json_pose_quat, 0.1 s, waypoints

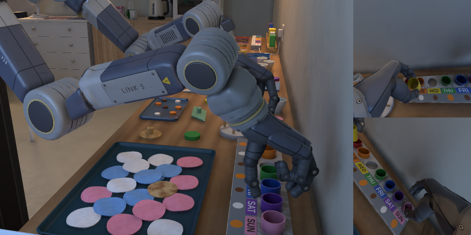R 666 -295 82, 0 0 -100, 94 35 0, 44, tips 15 17 124, 24 76 125, 6 77 125, -10 40 66, -21 39 59. L 634 -40 115, 8 -37 -92, -94 -34 6, 29, tips 15 -24 124, 25 -67 126, 5 -69 125, -10 -43 56, -22 -42 51. Base. Camera 621 -814 384, -19 92 -35, 98 21 -1
{"right": {"position": [0.666, -0.295, 0.082], "rotation": [0.002, 0.571, 0.821, 0.000], "gripper": 0.044, "thumb": [0.015, 0.017, 0.124], "index": [0.024, 0.076, 0.125], "middle": [0.006, 0.077, 0.125], "ring": [-0.010, 0.040, 0.066], "little": [-0.021, 0.039, 0.059]}, "left": {"position": [0.634, -0.040, 0.115], "rotation": [0.134, 0.806, -0.558, 0.143], "gripper": 0.029, "thumb": [0.015, -0.024, 0.124], "index": [0.025, -0.067, 0.126], "middle": [0.005, -0.069, 0.125], "ring": [-0.010, -0.043, 0.056], "little": [-0.022, -0.042, 0.051]}, "base": [0.000, 0.000, 0.000]}

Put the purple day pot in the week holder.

{"right": {"position": [0.666, -0.294, 0.082]}, "left": {"position": [0.661, -0.094, 0.086], "rotation": [0.142, 0.802, -0.558, 0.160], "gripper": 0.014, "thumb": [0.016, -0.036, 0.121], "index": [0.023, -0.061, 0.123], "middle": [0.006, -0.064, 0.123], "little": [-0.021, -0.041, 0.052]}, "base": [0.000, -0.001, 0.000]}
